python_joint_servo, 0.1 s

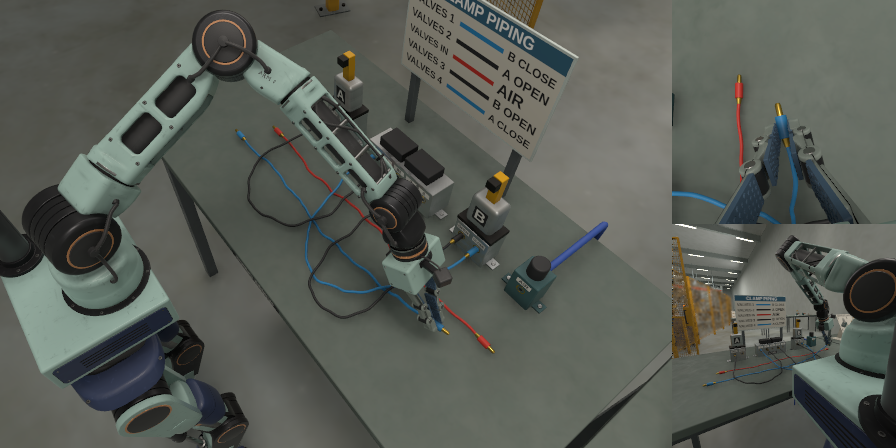R joints -10 58 -56 102 56 31 6, 491 -365 98, 10 -41 -91, -97 -23 -1, 12. Torso joints 437. Base. Camera 79 -606 1008, 35 47 -81, 80 -59 0
arm.servo_j([-0.169, 1.014, -0.985, 1.779, 0.985, 0.534, 0.113])
arm.gripper.move(0.012)
torso.move(0.437)
base.move(0.000, 0.000, 0.000)

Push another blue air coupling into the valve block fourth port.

arm.servo_j([-0.191, 0.909, -0.944, 1.833, 0.955, 0.493, -0.039])
arm.gripper.move(0.000)
